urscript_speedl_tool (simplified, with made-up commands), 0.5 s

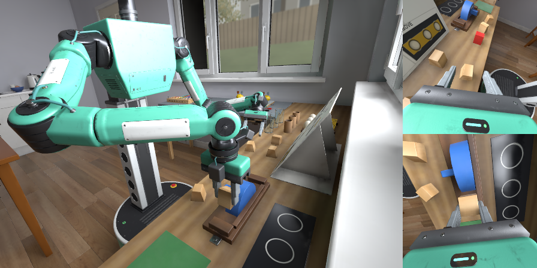R 38 334 399, 2 100 4, 78 1 -62, 39. L 217 351 860, -37 57 -73, -91 -5 41, 67. Base. Camera 430, -3 37 93, 100 8 0

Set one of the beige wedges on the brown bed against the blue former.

right: speedl(in_tool([-0.006, 0.003, 0.033, 0.00, -0.01, -0.02]), a=5)
right: rq_move(255)
left: speedl(in_tool([-0.024, 0.002, -0.005, 0.03, 0.01, 0.08]), a=5)
left: rq_move(100)
set_base([0.000, 0.000, 0.000])
